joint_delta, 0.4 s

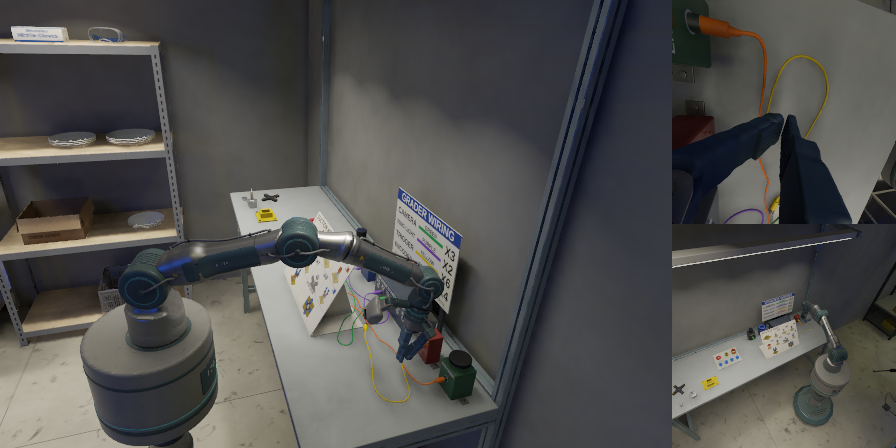R joints -1 68 47 -6 77 -94, 732 -9 72, -20 -11 -97, -97 -12 22, 3. Torso joints 281. Base. Camera 480 -969 957, 4 90 -43, 100 -3 3

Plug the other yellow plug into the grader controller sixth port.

R504530476473538336503
